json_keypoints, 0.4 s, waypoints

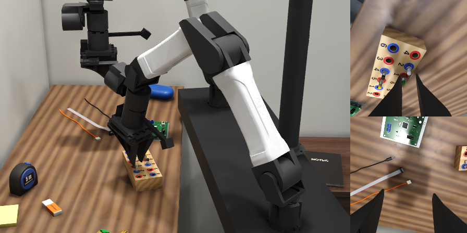R 359 -319 188, 1 1 -100, 1 100 1, 75. L 325 -51 70, 17 -25 -95, 81 58 0, 22. Camera 421 1232 784, -13 -90 -42, -99 15 0
{"right": {"points": [357.4, -319.8, 307.9, 358.6, -366.2, 187.5, 359.8, -271.3, 188.3]}, "left": {"points": [304.0, -21.0, 184.3, 342.1, -38.7, 69.9, 307.5, -63.3, 70.1]}}

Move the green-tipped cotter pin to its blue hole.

{"right": {"points": [357.4, -319.7, 307.9, 358.5, -366.2, 187.5, 359.8, -271.2, 188.3]}, "left": {"points": [310.1, -42.6, 178.4, 349.8, -63.8, 65.1, 314.5, -87.5, 65.2]}}
